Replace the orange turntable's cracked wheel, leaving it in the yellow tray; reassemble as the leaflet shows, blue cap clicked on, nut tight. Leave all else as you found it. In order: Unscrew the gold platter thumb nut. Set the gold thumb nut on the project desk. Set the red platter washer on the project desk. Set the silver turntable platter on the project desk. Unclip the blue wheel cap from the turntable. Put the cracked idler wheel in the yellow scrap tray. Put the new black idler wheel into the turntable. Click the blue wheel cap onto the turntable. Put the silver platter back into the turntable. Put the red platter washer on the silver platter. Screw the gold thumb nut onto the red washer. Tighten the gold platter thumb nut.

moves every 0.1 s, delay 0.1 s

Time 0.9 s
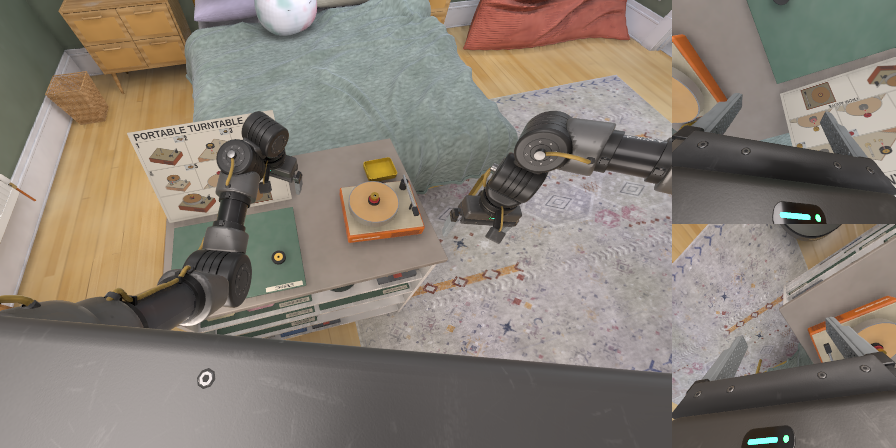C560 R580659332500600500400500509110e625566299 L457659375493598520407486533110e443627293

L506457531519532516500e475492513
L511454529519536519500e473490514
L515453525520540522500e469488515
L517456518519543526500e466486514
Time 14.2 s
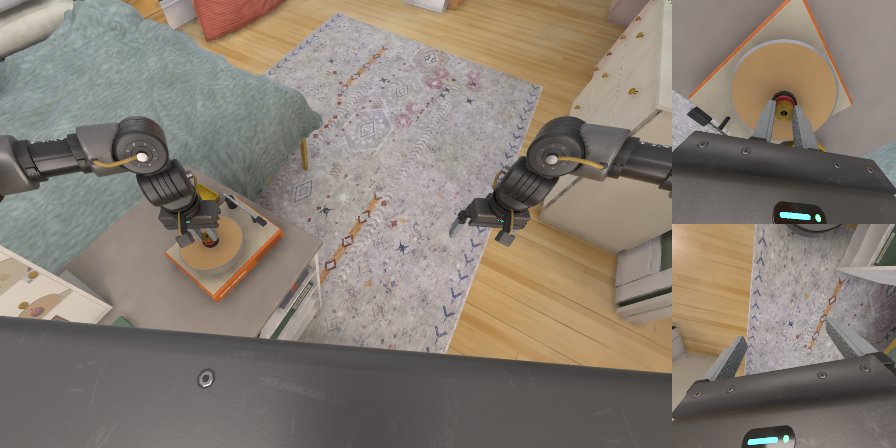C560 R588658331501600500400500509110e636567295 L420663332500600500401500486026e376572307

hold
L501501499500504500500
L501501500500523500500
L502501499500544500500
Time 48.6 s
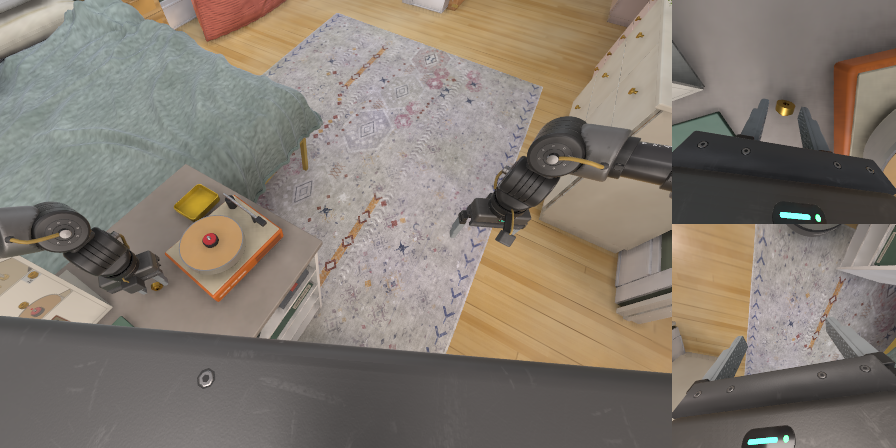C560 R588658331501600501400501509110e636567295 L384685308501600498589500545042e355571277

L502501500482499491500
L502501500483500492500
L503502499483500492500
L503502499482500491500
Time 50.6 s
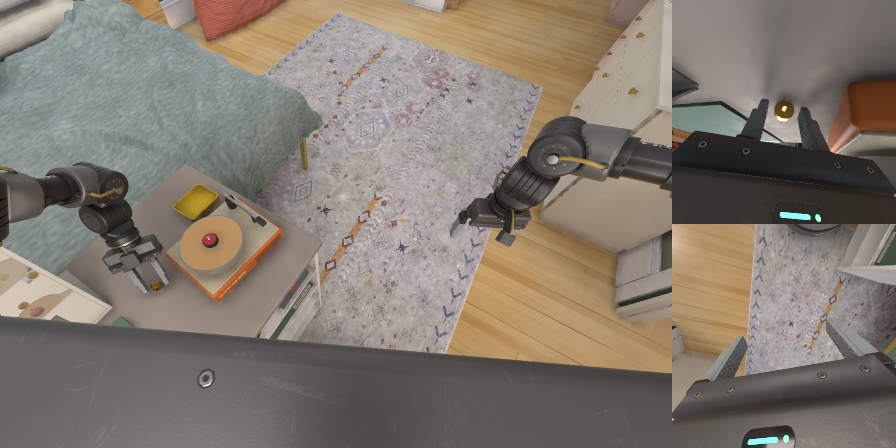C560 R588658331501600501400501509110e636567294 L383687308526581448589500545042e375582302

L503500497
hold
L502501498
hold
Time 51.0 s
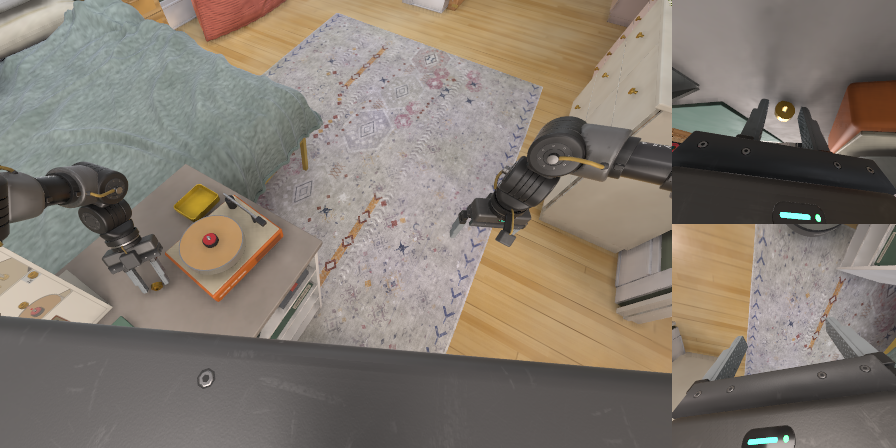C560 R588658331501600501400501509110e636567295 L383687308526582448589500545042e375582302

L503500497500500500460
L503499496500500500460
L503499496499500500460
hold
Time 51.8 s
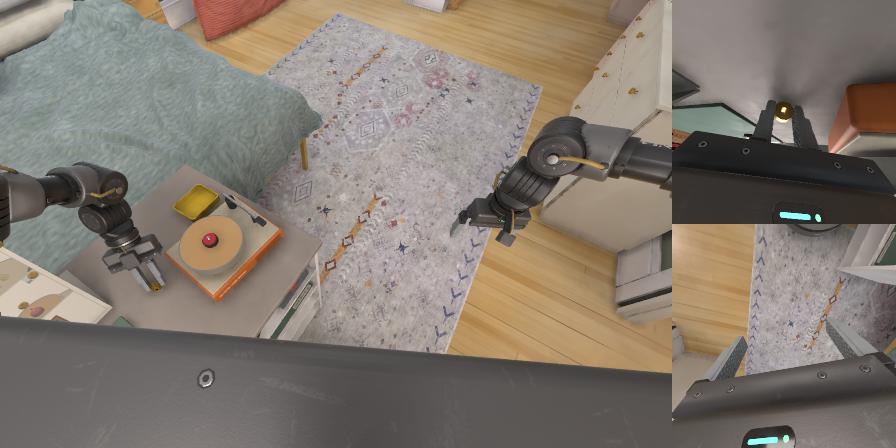C560 R588658331501600501400501509110e636567295 L383687308526582449589500545024e375582302

L503497497503500502500
L502497499510500506500
L501496499515500508500
L501496499517499509500
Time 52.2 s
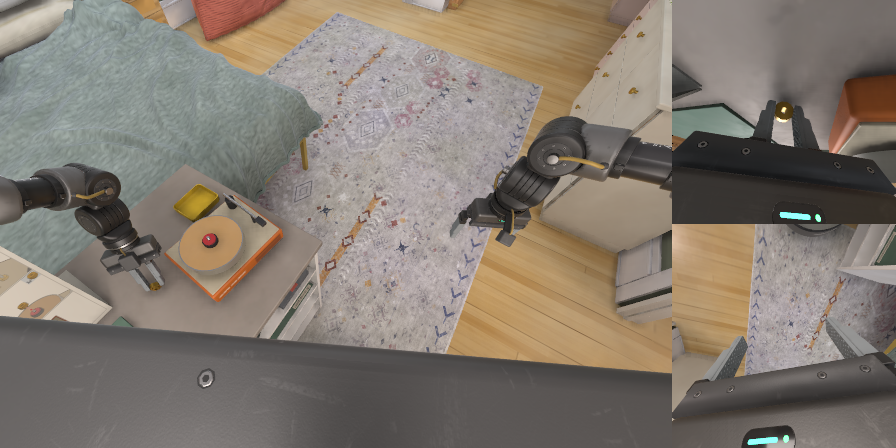C560 R588658331501600501400501509110e636566294 L383686308521588457590500545024e370579297

L502497500518499509500
L502498500517500509500
L502499501517500509500
L502499500517500508500
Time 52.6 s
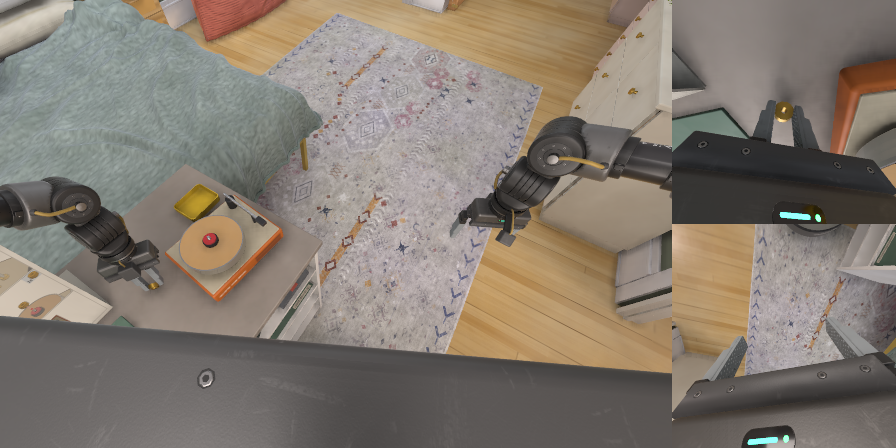C560 R588658331501600501400501509110e636567295 L383685309509598481589501545024e360573285

L502499500517500508500
L502499500517500509500
L502499499517500509500
L503499500517500509500
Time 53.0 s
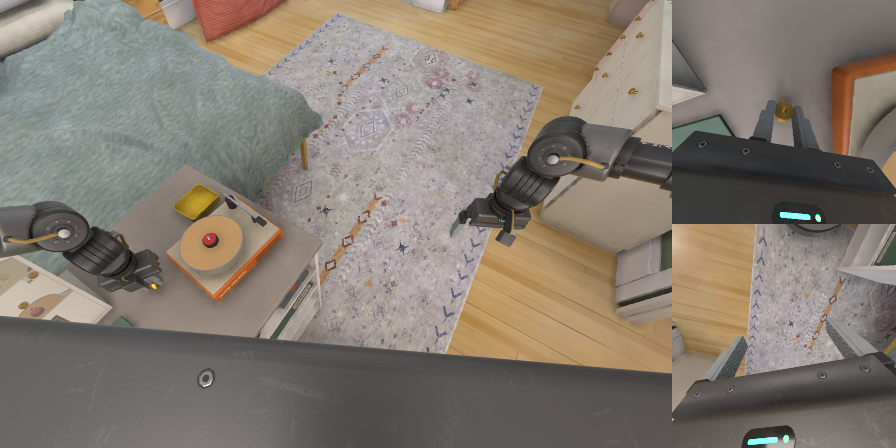C560 R588658331501600501400501509110e636567295 L383684309497600506589500545024e355571277

L502500500517500509500
L503501500517500508500
L502501500518500508500
L502500500518500509500
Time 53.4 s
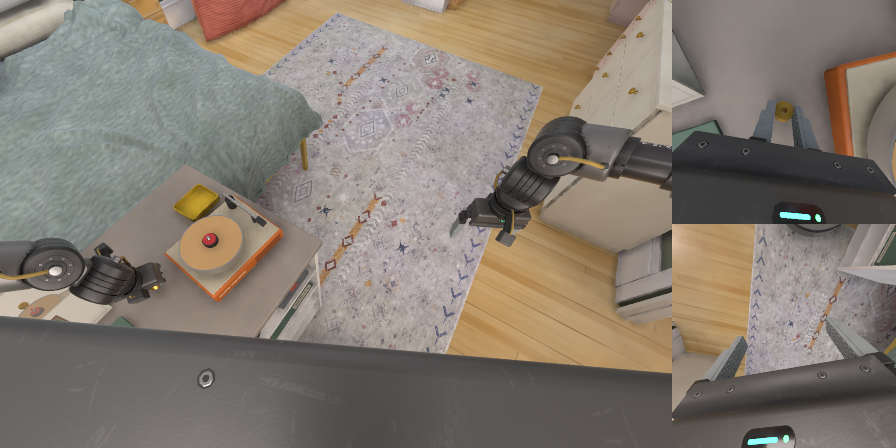C560 R588658331501600501400501509110e636567295 L383684309485594531589500545024e353572270

L502500499517500509500
L502501500516500508500
L504501500516500507500e507532486
L504500501516501508500e512541483
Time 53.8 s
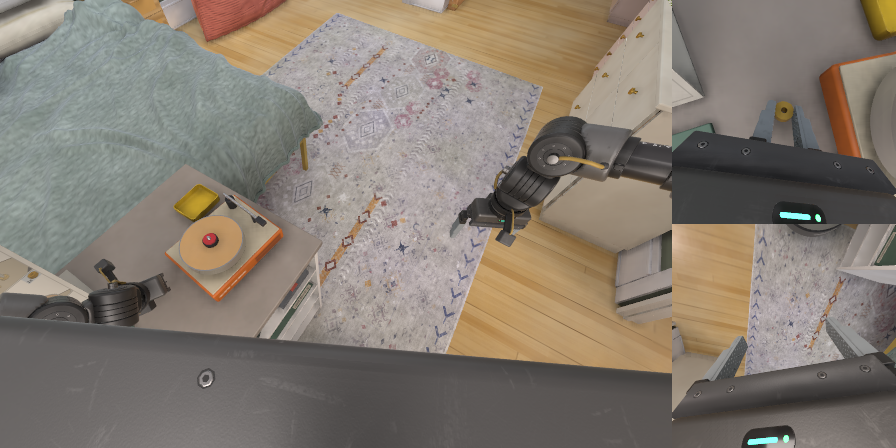C560 R588658331501600501400501509110e636567295 L383684309474582551589500545024e353579266

L503500500517501509500e516544481
L503501500518501510500
L504502500519500510500e520542476
L504502501514500507500e512526473
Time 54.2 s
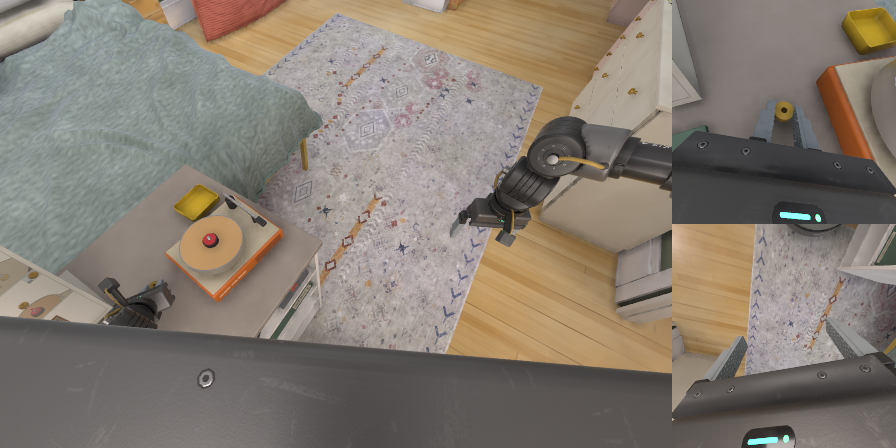C560 R588658331501600501400501509110e636567295 L383685309467566568589499545024e361599260

L504502500e502508483
L504502501
L504502501501501501500
hold
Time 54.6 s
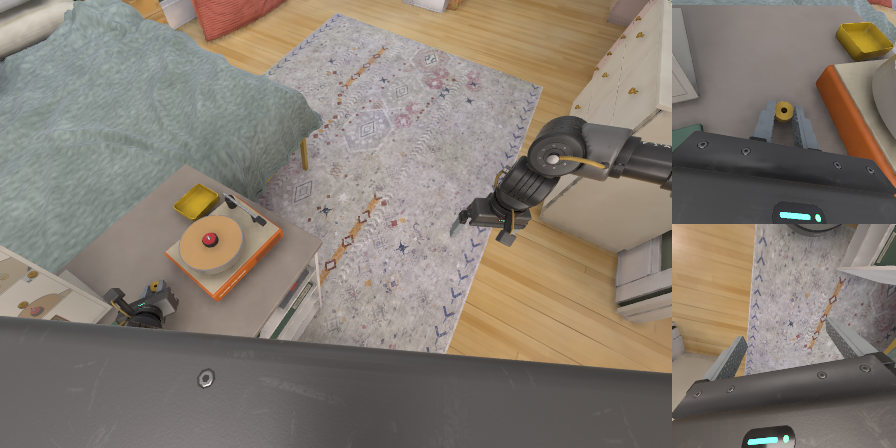C560 R588658331501600501400501509110e636566295 L383686309464558573589499545024e366608253

hold
hold
L504499500500500500518
hold
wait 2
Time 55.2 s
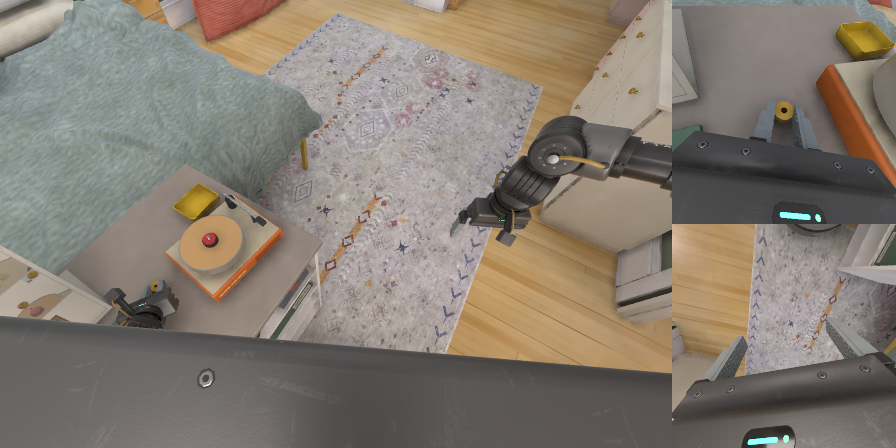C560 R588658331501600501400501509110e636566295 L383686309463558573589500545026e366608252

hold
hold
L504497500
L504493500
L505488499499502500506
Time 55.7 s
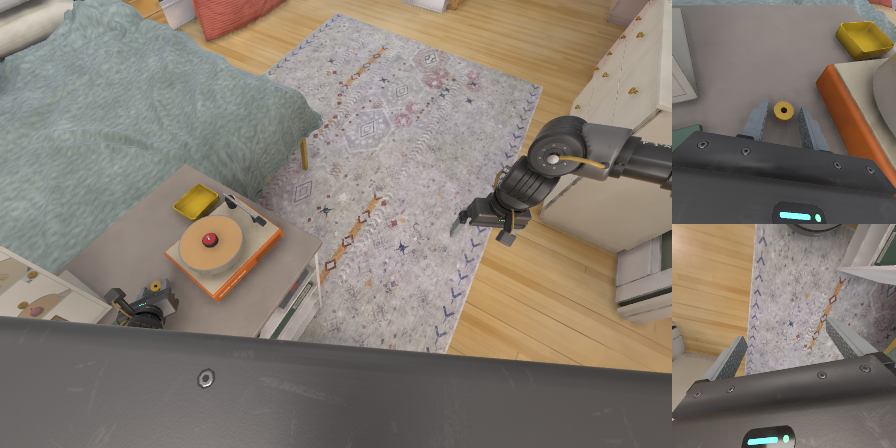C560 R588658331501600501400501509110e636566295 L383686309464558573589500545042e366608252

L509482496494506497500e475464496
L515476496489510495500e467448496
L522470497487512495500
L527467500487512495500
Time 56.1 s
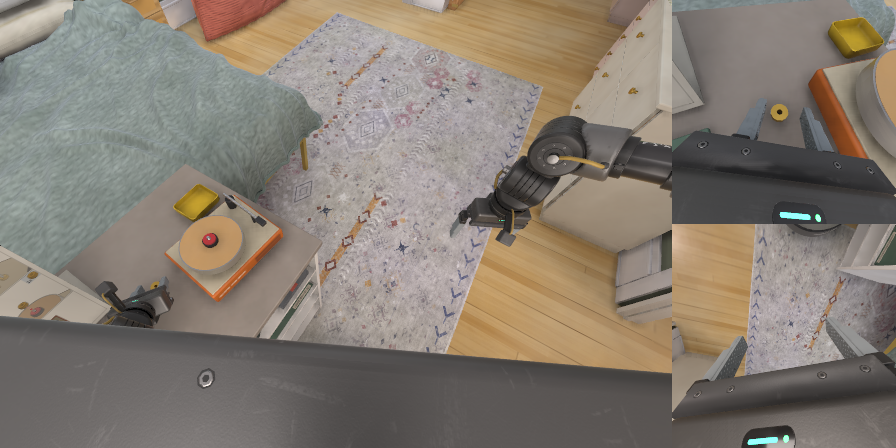C560 R588658331501600501400501509110e636566295 L385680308471566570592500538048e360599251

L529470505488512496500
L528474508488511497500
L524479510489509497500
L520483510491508498500
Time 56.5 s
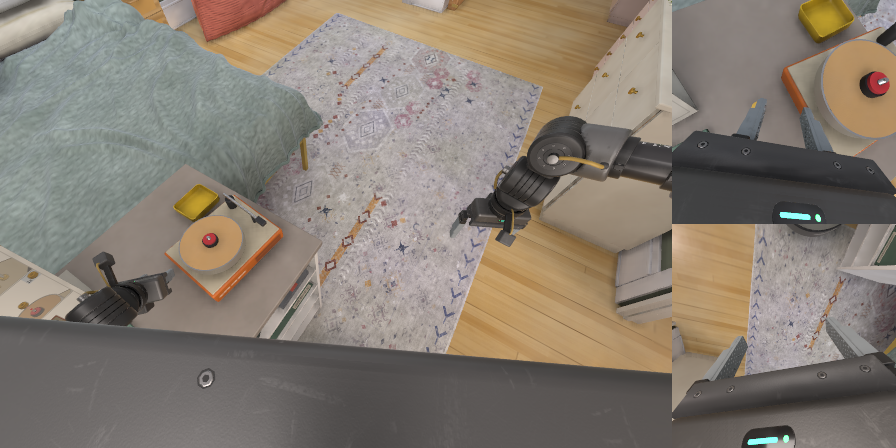C560 R588658331501600501400501509110e636567295 L395668310486579560597500523048e351580256

L520487509491507498500
L523488511490507498500e500479522
L524489513489507498500e503487528
L524489516488508499500e507493530
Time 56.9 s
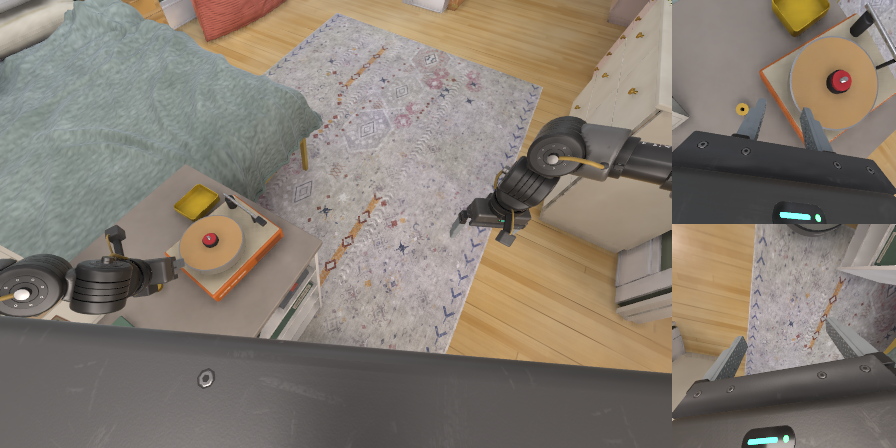C560 R588658331501600501400501509110e636567295 L403661314495586551599499512048e351571264

L526491518486508500500e511497534
L529491522485509501500
L529494524484510502500
L526498524484511502500
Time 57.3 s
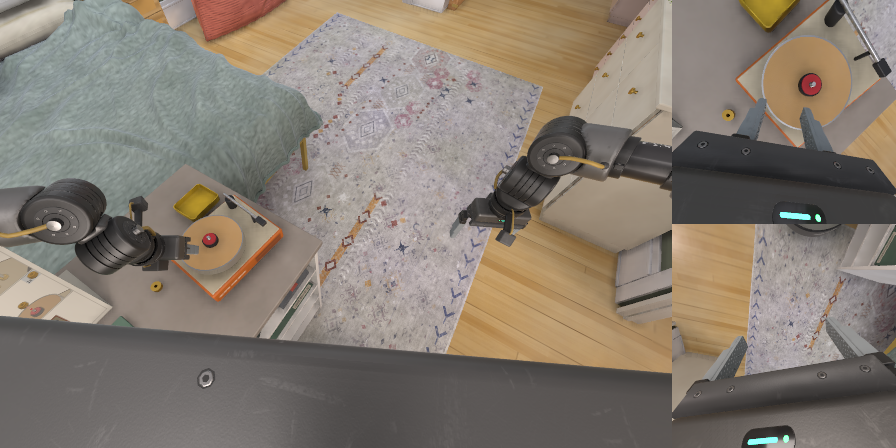C560 R588658331501600501400501509110e636566295 L412657322501593537600499498048e359571284

L521503521484511502500
L515508516485511503500
L509509509485511503500e509494514
L504508503486511504500e507489512
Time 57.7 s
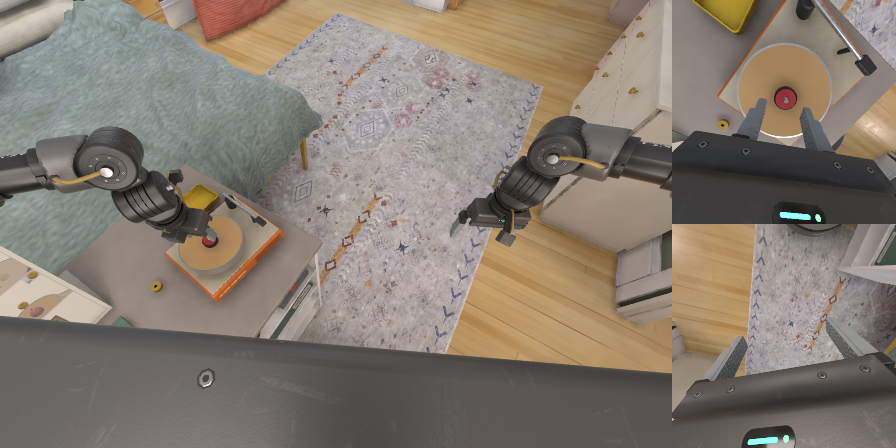C560 R588658331501600501400501509110e636566295 L420658331502599515598500482048e370572300

L502505500490508503500e501488505
L502503499495504501500e495494496
L502502500
hold
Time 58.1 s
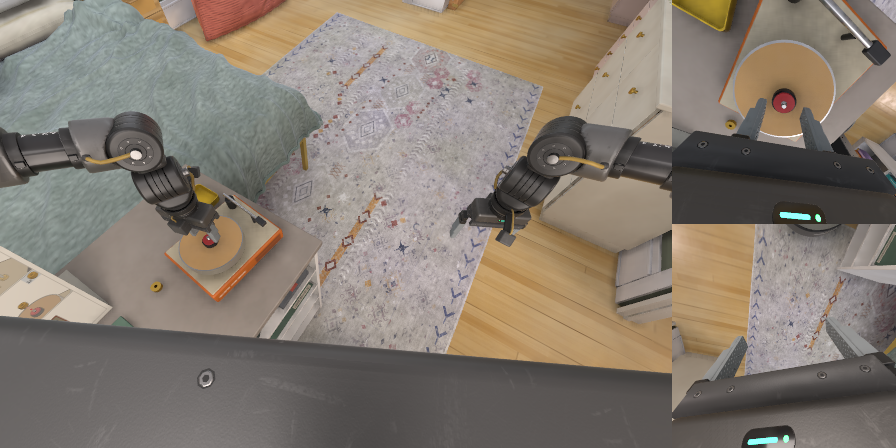C560 R588658331501600501400501509110e636567294 L420660332500600500596500470048e375569307

hold
L502501500
hold
hold
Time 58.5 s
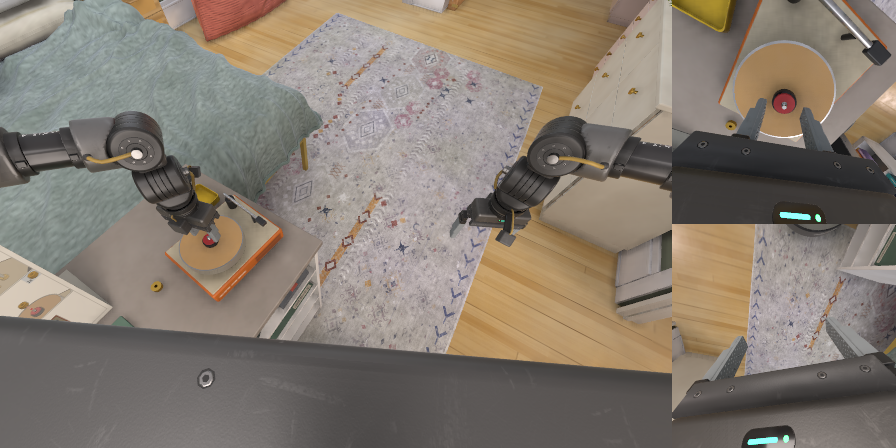C560 R588658331501600501400501509110e636567295 L420660332500600501595500470048e376569307

hold
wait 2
L503501500
L504501500
hold
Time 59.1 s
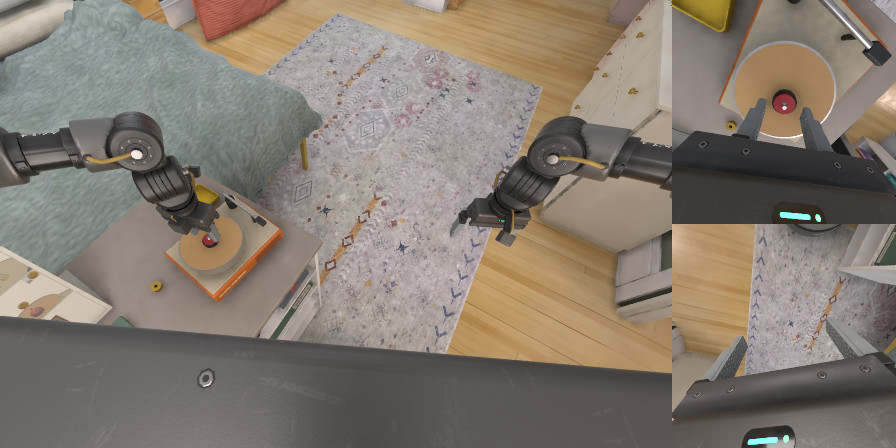C560 R588658331501600501400501509110e636567295 L420661332500600501595500470048e376569307

hold
L502501499
L502505499
L502509499499500500500
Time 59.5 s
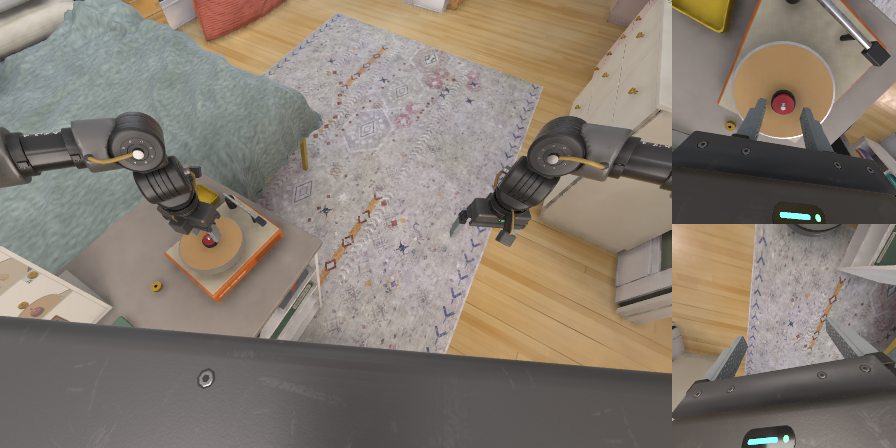C560 R588658331501600501400501509110e636567295 L420661332500600501595500470048e376569308

L502510499
L502509499
L502506499
L502503499
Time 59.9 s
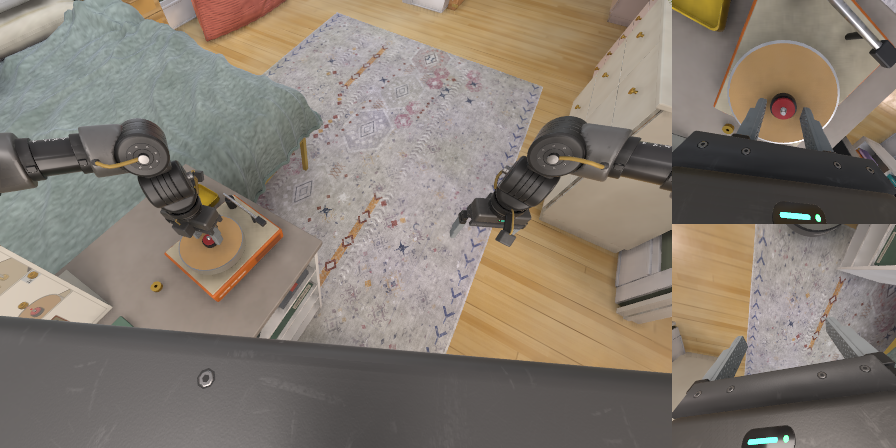C560 R588658331501600501400501509110e636567295 L420665332500600500595500470048e376571307

hold
hold
L503501499500500500460
L503501499500500500460
L502501500500500500460
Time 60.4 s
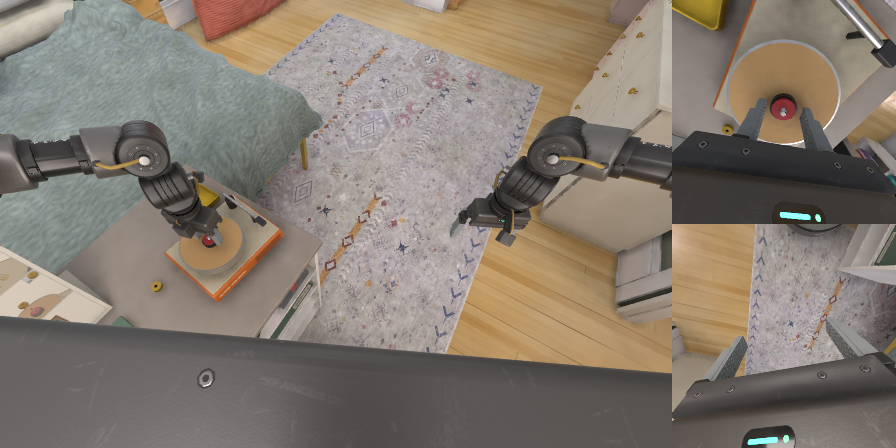C560 R588658331501600501400501509110e636567295 L420665332500600500595500470047e376571307

L502500500499500501467
hold
L503500499500500500500
hold
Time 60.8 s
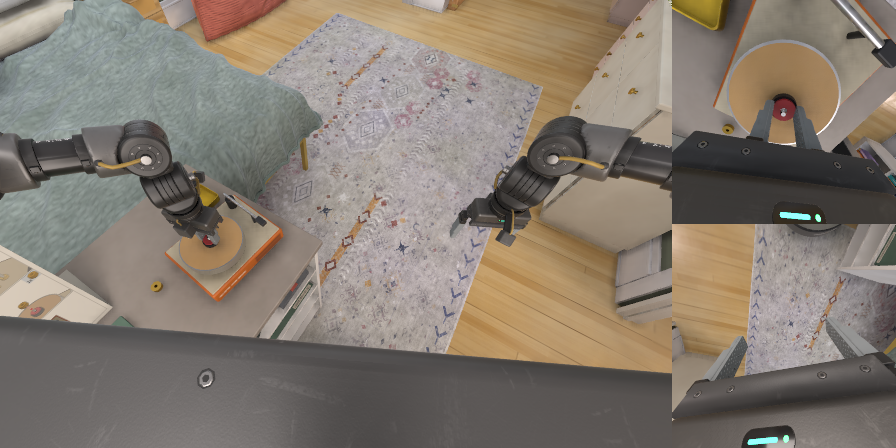C560 R588658331501600501400501509110e636567295 L420665332499600500595501470029e377571308

hold
hold
L503489499
L502477498e485482490
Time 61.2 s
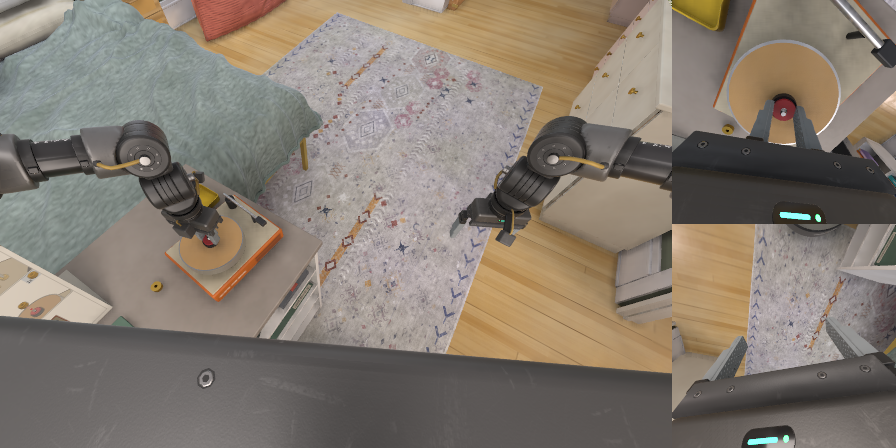C560 R588658331501600501400501509110e636567295 L421665332500600500595500470029e377571307

L499477491e481476487
L496485481
L492496468
L487505458
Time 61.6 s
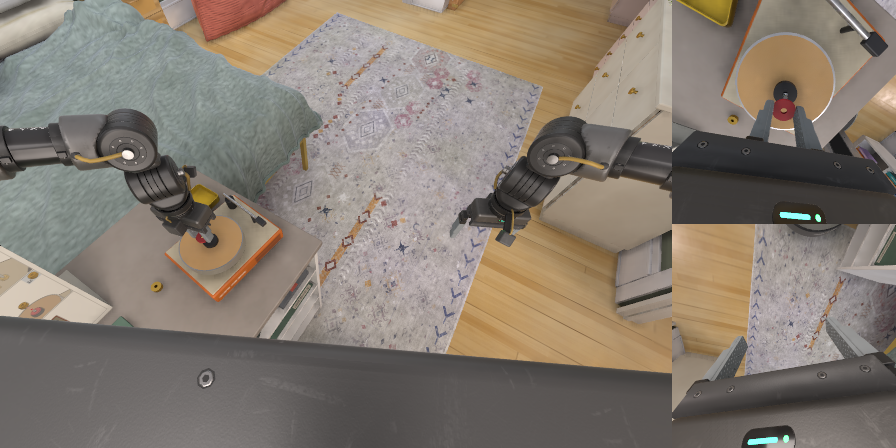C560 R588658331501600501400501509110e636567295 L419657328500600501595500470029e373564307

L485513453
L486520454
L488527457499500500500
L490533462
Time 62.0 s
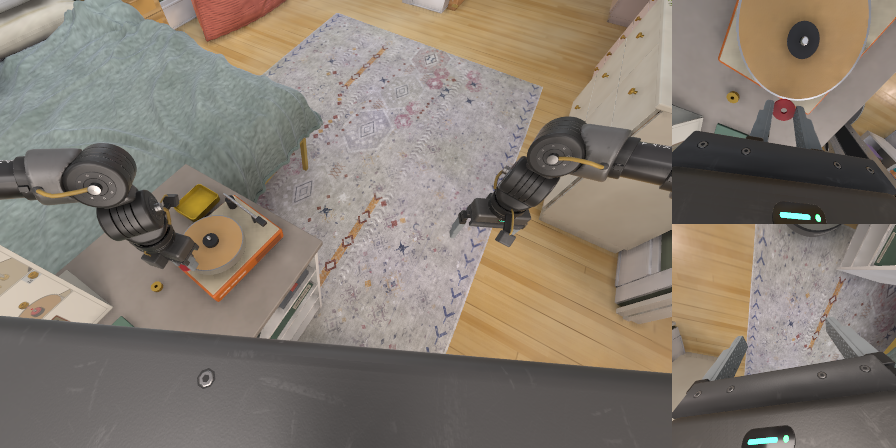C560 R588658331501600501400501509110e636567295 L413662310500600500595500470029e365567296

L492538469
L493541476
L496539485
L499533493
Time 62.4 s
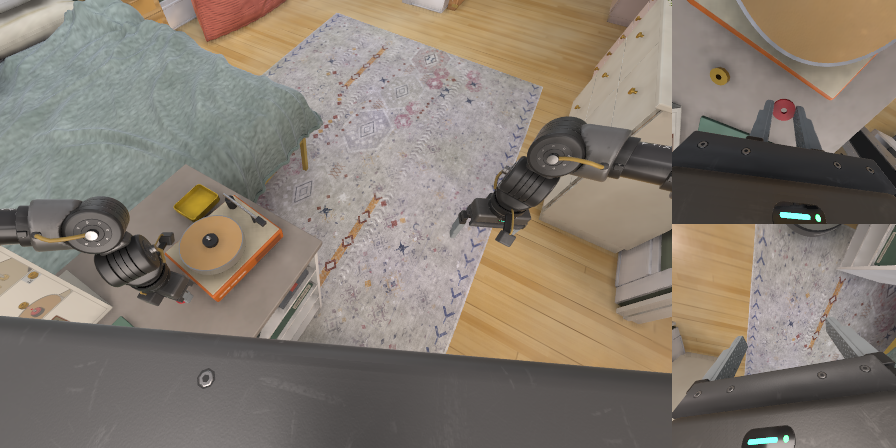C560 R588658331501600501400501509110e636567295 L407677297500600500595500470029e361575286

L502524497
L503516499
L503509499
hold
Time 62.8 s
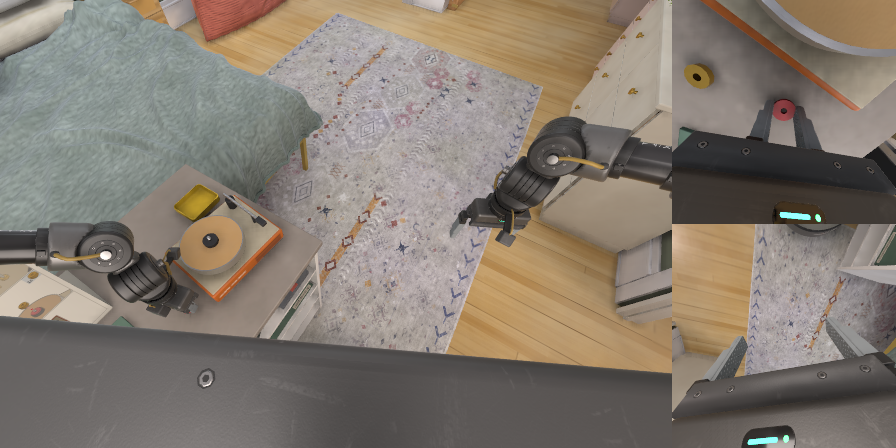C560 R588658331501600501400501509110e636567295 L406688295500600500595500470029e362580285

L503501499
hold
hold
L503501500499500500519
